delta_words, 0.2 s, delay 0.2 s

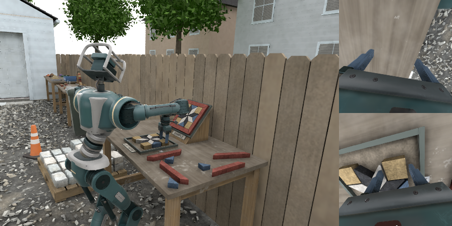R -23 573 1581, -5 100 9, 53 10 -84, 68. L -396 521 1804, 0 100 -1, -87 0 -50, 110. Base. Camera 623, 1 23 97, 100 -3 0

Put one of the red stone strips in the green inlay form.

R right 8 up 16 near 8 tipaway 0 B500500500
